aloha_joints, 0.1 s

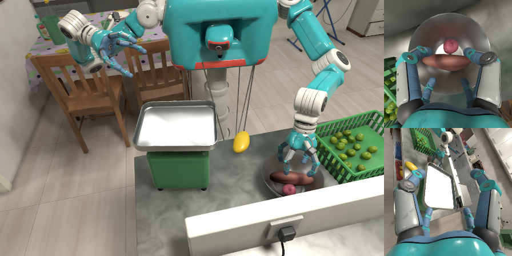R joints 10 58 28 126 111 -72 66, 379 -308 390, 48 81 -33, 87 -49 6, 106, tips 0 -60 125, 60 0 125, 0 60 125, -60 0 125. L joints 57 28 -42 73 -132 85 -14, 601 173 102, 29 -7 -95, 54 -82 22, 79, tips 0 46 123, 46 0 123, 0 -46 123, -50 0 123. Torso joints 529. Camera 1051 -139 727, -72 0 -69, 5 100 -6
[0.991, 0.484, -0.732, 1.274, -2.303, 1.486, -0.238, 0.62, 0.000, 0.046, 0.123, 0.046, 0.000, 0.123, 0.000, -0.046, 0.123, -0.050, 0.000, 0.123, 0.175, 1.019, 0.492, 2.196, 1.936, -1.258, 1.145, 0.84, 0.000, -0.060, 0.125, 0.060, 0.000, 0.125, 0.000, 0.060, 0.125, -0.060, 0.000, 0.125, 0.529]

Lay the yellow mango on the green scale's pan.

[0.984, 0.562, -0.690, 1.452, -2.313, 1.526, -0.180, 0.62, 0.000, 0.046, 0.123, 0.046, 0.000, 0.123, 0.000, -0.046, 0.123, -0.047, 0.000, 0.122, 0.292, 1.071, 0.304, 2.287, 1.824, -1.181, 1.239, 0.85, 0.000, -0.061, 0.123, 0.059, 0.000, 0.123, 0.000, 0.060, 0.123, -0.059, 0.000, 0.123, 0.529]
